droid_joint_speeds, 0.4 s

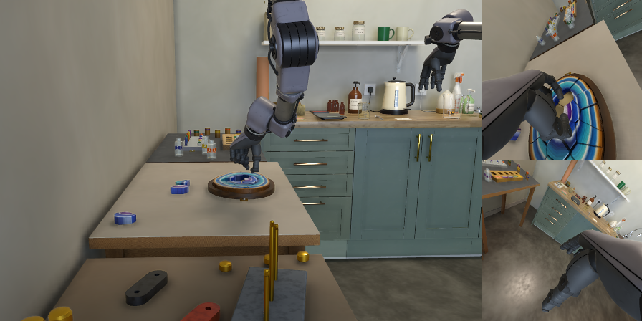R joints -32 43 136 16 -63 34, 344 -357 303, 0 0 -100, 100 0 0, 96, tips 15 -12 123, 26 105 124, 5 106 125, -16 106 122, -40 102 103. L joints -38 -8 92 -46 -25 58, 208 258 50, 0 0 -100, -89 -46 0, 17, tips 15 -24 109, 23 -69 110, 5 -44 74, -11 -40 66, -27 -38 59. Torso joints 742. Base. Camera -1198 334 375, 98 -4 -20, -4 -100 0

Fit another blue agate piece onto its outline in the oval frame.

[0.00, 0.00, 0.00, 0.00, 0.00, 0.00, 0.00, 0.000, 0.000, 0.000, 0.000, 0.000, 0.000, 0.000, 0.000, 0.000, 0.000, 0.000, 0.000, 0.000, 0.000, 0.000, -0.13, 0.13, -0.02, -0.33, -0.21, 0.92, 0.69, 0.000, 0.022, 0.001, 0.003, -0.019, 0.000, 0.000, 0.000, 0.000, 0.000, 0.000, 0.000, 0.000, 0.000, 0.000, 0.000, 0.000, 0.000, 0.000]
